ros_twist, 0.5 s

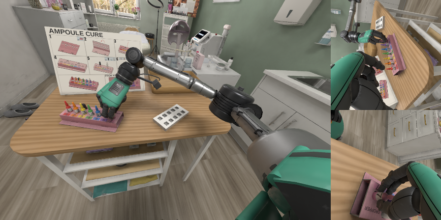R 558 -60 878, 33 21 -92, -67 74 -7, 9, tips 15 35 124, 24 60 125, 6 58 125, -10 43 56, -22 42 51. L 540 314 1008, 60 -20 -78, 32 95 0, 61, tips 15 5 124, 15 -99 126, 6 -44 74, -10 -40 66, -21 -39 60. Base. Head -30 28. Camera 189 -45 1198, 62 -44 -65, -48 -87 12

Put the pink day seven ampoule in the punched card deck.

right_twist: {linear: {x: 0.000, y: 0.000, z: -0.012}, angular: {x: 0.02, y: -0.01, z: 0.00}}
right_gripper: {position: 0.000}
right_thumb: {thumb_x: 0.001, thumb_y: -0.005, thumb_z: 0.001}
right_index: {index_x: 0.000, index_y: 0.003, index_z: 0.002}
right_middle: {middle_x: 0.001, middle_y: 0.002, middle_z: 0.003}
right_ring: {ring_x: 0.000, ring_y: 0.000, ring_z: 0.000}
right_little: {little_x: 0.000, little_y: 0.000, little_z: 0.000}
left_twist: {linear: {x: 0.000, y: 0.000, z: 0.000}, angular: {x: 0.00, y: 0.00, z: 0.00}}
left_gripper: {position: 0.061}
left_thumb: {thumb_x: 0.000, thumb_y: 0.000, thumb_z: 0.000}
left_index: {index_x: 0.000, index_y: 0.000, index_z: 0.000}
left_middle: {middle_x: 0.000, middle_y: 0.000, middle_z: 0.000}
left_ring: {ring_x: 0.000, ring_y: 0.000, ring_z: 0.000}
left_little: {little_x: 0.000, little_y: 0.000, little_z: 0.000}
cmd_vel: {linear: {x: 0.000, y: 0.000}, angular: {z: 0.000}}
head: {pan: 0.00, tilt: 0.00}
